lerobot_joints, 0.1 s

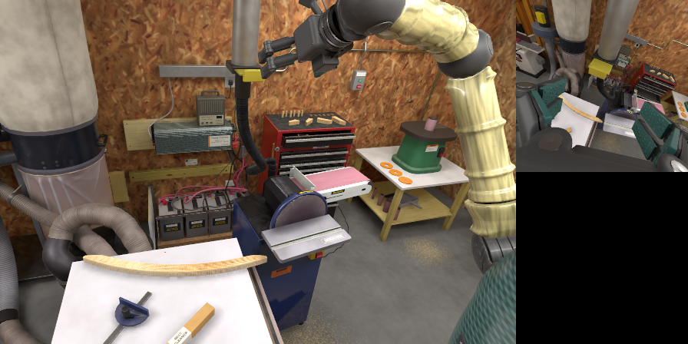R joints 156 23 63 89 -88 -109 -85, 682 -167 871, 50 -65 -57, -80 -60 -2, 112. Torso joints 791. Camera 623 496 1008, 13 -85 -51, -98 -20 7
{"j1.pos": 156.2, "j2.pos": 22.6, "j3.pos": 62.8, "j4.pos": 89.0, "j5.pos": -87.9, "j6.pos": -109.4, "j7.pos": -85.5, "grip.pos": 100, "t1.pos": 791.1}

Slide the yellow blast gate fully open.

{"j1.pos": 154.1, "j2.pos": 20.5, "j3.pos": 57.5, "j4.pos": 81.6, "j5.pos": -82.6, "j6.pos": -108.1, "j7.pos": -84.9, "grip.pos": 100, "t1.pos": 791.4}
